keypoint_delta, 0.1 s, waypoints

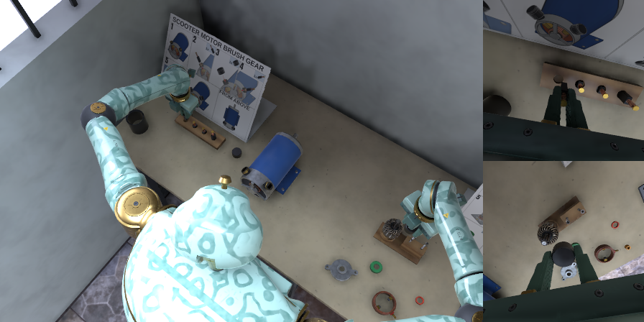R 399 1163 367, 0 100 -1, 49 -1 -87, 33. L -268 1288 833, -4 100 3, 80 5 -60, 9. Base. Camera 2143, -5 89 44, 100 6 0

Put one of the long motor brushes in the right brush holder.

R500500499505500493496501510 L518481484483501512497500501 B500500499
